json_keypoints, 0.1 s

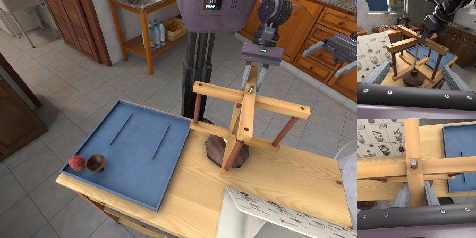R 420 43 320, 43 -21 -88, -44 -90 0, 30. L 376 292 361, 30 -92 -26, -95 -31 0, 110. Base. Camera 830 -241 690, -63 9 -77, 13 99 1
{"right": {"points": [368.4, 67.8, 425.1, 430.6, 65.0, 319.5, 408.9, 20.3, 319.6]}, "left": {"points": [340.4, 402.7, 391.3, 314.5, 272.2, 360.6, 438.1, 312.5, 360.6]}, "base": [0.0, 0.0, 0.000]}

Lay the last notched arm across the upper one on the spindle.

{"right": {"points": [370.1, 67.1, 421.5, 424.0, 51.5, 315.0, 415.2, 33.5, 315.0]}, "left": {"points": [340.2, 402.8, 391.4, 314.3, 272.4, 360.6, 437.9, 312.7, 360.6]}, "base": [0.1, -0.1, 0.000]}
